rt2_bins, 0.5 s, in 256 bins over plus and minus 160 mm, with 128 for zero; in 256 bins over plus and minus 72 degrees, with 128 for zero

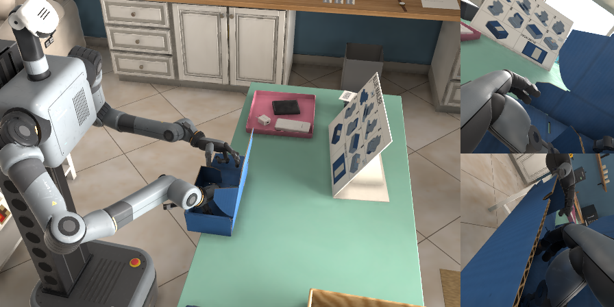R 575 3 800, 43 7 -90, -1 100 7, 65, tips 13 5 123, 27 87 124, 6 88 124, -13 41 66. L 544 198 830, 48 -79 -39, -86 -51 -2, 84, tips 17 3 124, 28 -97 125, 6 -97 125, -13 -40 66. Base. Camera 912 -1077 1985, -20 74 -64, 97 25 -2

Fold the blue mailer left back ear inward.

0 128 128 128 128 128 128 84 128 128 128 128 128 128 128 128 128 128 128 128 132 151 127 125 134 122 32 128 128 128 128 128 128 128 128 128 128 128 128 128 128 128
